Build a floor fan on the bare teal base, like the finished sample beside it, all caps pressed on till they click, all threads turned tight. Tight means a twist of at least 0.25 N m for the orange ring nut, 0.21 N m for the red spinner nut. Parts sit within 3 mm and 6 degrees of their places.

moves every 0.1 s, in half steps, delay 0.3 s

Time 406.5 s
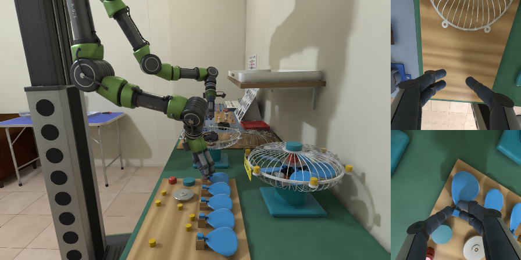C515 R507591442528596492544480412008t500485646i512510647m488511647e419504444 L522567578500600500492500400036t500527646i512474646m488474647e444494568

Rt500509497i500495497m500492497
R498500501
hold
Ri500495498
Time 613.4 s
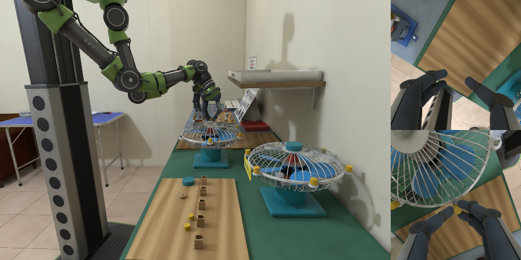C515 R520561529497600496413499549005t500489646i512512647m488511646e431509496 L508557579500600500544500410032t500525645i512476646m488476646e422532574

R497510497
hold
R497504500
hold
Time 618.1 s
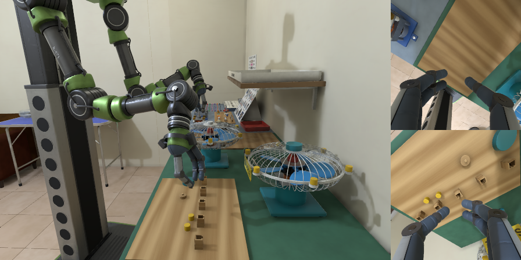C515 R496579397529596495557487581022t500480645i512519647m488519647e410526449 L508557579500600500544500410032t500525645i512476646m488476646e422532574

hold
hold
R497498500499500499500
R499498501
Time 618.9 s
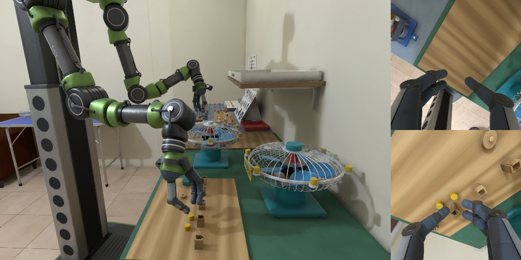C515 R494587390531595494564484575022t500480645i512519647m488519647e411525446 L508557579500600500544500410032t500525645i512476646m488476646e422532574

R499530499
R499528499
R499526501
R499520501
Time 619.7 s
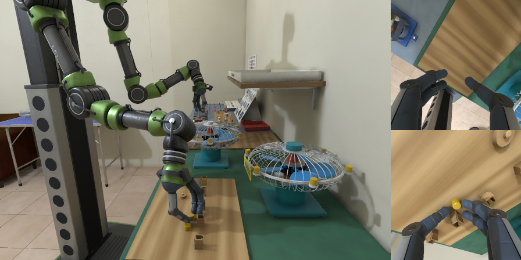C515 R494595390531595494564484575022t500480645i512519647m488519647e412525445 L508557579500600500544500410032t500525645i512476646m488476646e422532574

hold
Rt500505500i500494500m500495500
Rt500505500i500494500m500495500
Rt500504500i500494500m500495500
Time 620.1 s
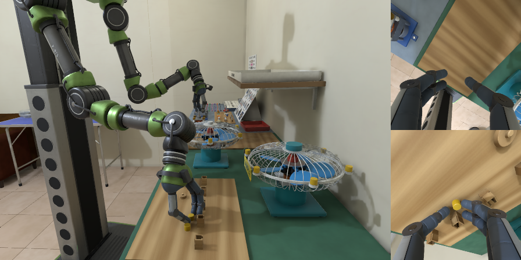C515 R494596390531595494564484575017t500482645i512516647m488516647e412525445 L508557579500600500544500410032t500525645i512476646m488476646e422532574

Rt500499500i500499499m500495500
Rt500499500m500495500
Ri500500499m500495500
Rm500495500
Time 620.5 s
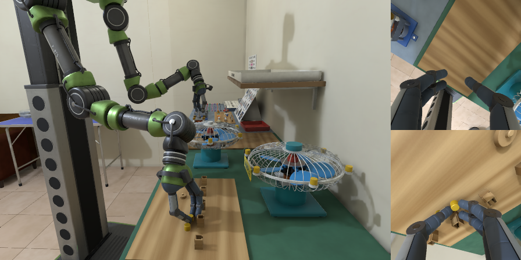C515 R494596390531595494564484575010t500485646i512513648m488510647e412525445 L508557579500600500544500410032t500525645i512476646m488476646e422532574

Rt500504499i500496499m500498499
Rt500508497i500494498m500497498
Ri500494498
Ri500493498m500497499
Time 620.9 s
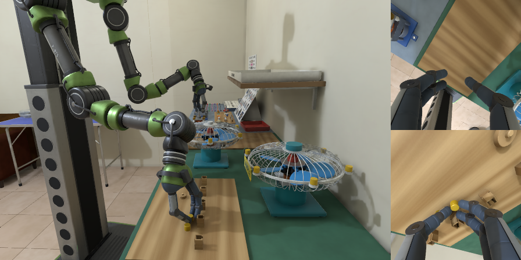C515 R494596390531595494564484575008t500484646i512513647m488506647e412525445 L508557579500600500544500410032t500525645i512476646m488476646e422532574

Ri500492497m500498499
Ri500491497
hold
hold
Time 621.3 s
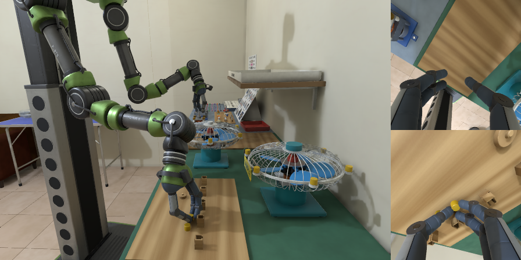C515 R494596390531595494564484575005t500487644i512513647m488505646e412525445 L508557579500600500544500410032t500525645i512476646m488476646e422532574

R500482500
R499464501500502500500
R496454513501512496500
R494454527505524491500t500506498i500490496
R489460550511542485500t500502499i500493497m500501500
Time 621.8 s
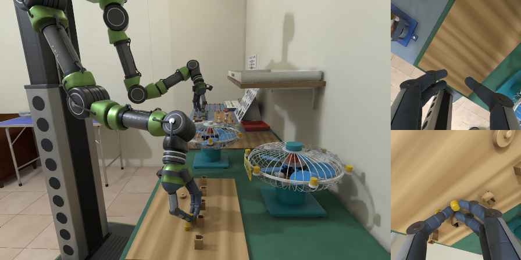C515 R494593390531595494564484575004t500487644i512513647m488504645e412525445 L508557579500600500544500410032t500525645i512476646m488476646e422532574

R487466567516556480500t500502500i500493498
R486472583520568475500
R487478591523574472500t500504499m500499500
R486480595527578473500t500506498i500492497
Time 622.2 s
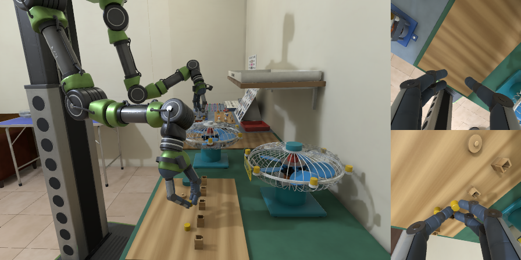C515 R493586397536593492577475559005t500486645i512513647m488504645e408527449 L508557579500600500544500410032t500525645i512476646m488476646e422532574

R486480598531578472500t500507497m500498499
R486480601534578475500t500508497i500491496m500497499
R484478603537576474500i500490496
R484472605540576480500m500498499
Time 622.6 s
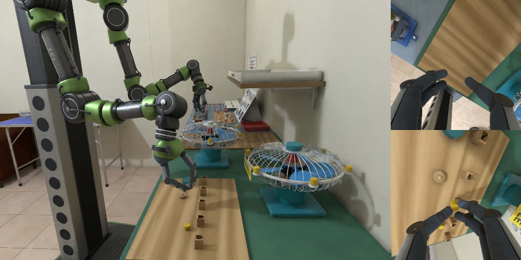C515 R491582413546587486588455514004t500487645i512512647m488503645e400530454 L508557579500600500544500410032t500525645i512476646m488476646e422532574

R482466608543576483500i500489495
R483458612545576487500
R483452615545576492500
R484444618544576500500
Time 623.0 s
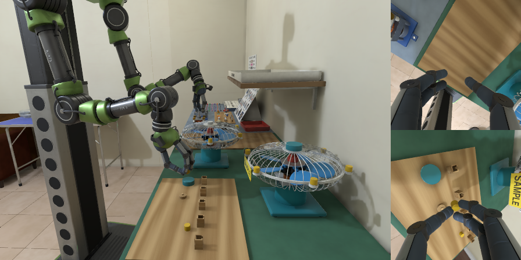C515 R489577431550585482576447464002t500487645i512513647m488501644e392532459 L508557579500600500544500410032t500525645i512476646m488476646e422532574

R485438620544576505500
R488434622543576512500
R490432626542576520500
R493434629538576527500
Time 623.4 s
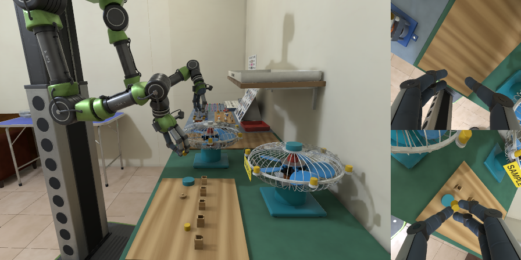C515 R486568451543588482548460422002t500487645i512513647m488501643e387533462 L508557579500600500544500410032t500525645i512476646m488476646e422532574

R498440632534574531500
R504450634528574537500
R510462637524574541500
R514474641519574545500
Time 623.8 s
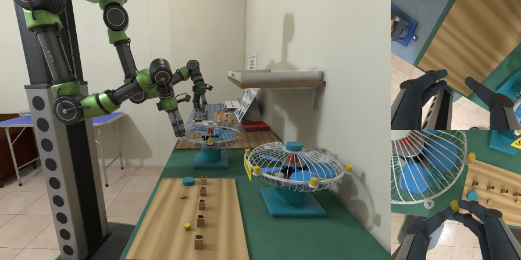C515 R484557474522597487511484402002t500487645i512513647m488501643e392532463 L508557579500600500544500410032t500525645i512476646m488476646e422532574

R516486639515572546500
R517500630510566545500
R517512611506558541500
R513524583501542531500
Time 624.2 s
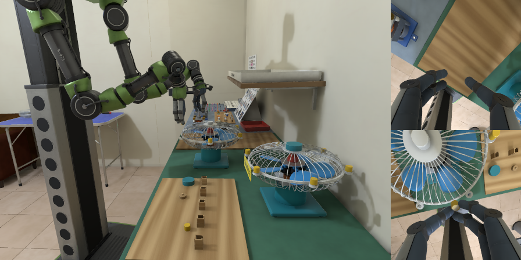C515 R485553498492600495470493405002t500487645i512513647m488501643e406529469 L508557579500600500544500410032t500525645i512476646m488476646e422532574

R509526555499528521500
R504520528
Rt500503499i500491497m500502501
Rt500501500i500493498m500504502
